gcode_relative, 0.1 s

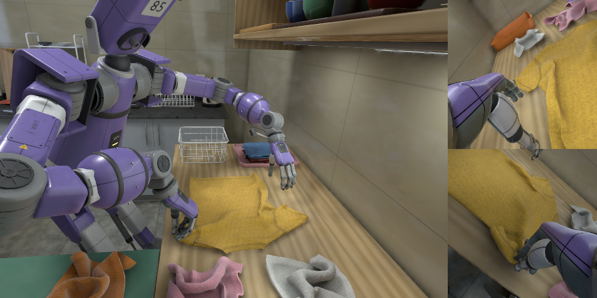R 337 -140 32, -22 -12 -97, 85 47 -25, 0, tips 15 42 126, 23 53 126, 3 51 127, -13 47 122. L 571 207 61, 0 0 -100, -62 79 0, 83, tips 15 2 125, 21 -96 125, 4 -96 125, -12 -97 121. Base. Camera 621 -664 528, -27 88 -38, 95 30 4

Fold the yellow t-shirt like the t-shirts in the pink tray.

T2 G91 G1 X0.2 Y-10.6 Z-2.2 A0.0 B-0.1 C0.3 S83.2
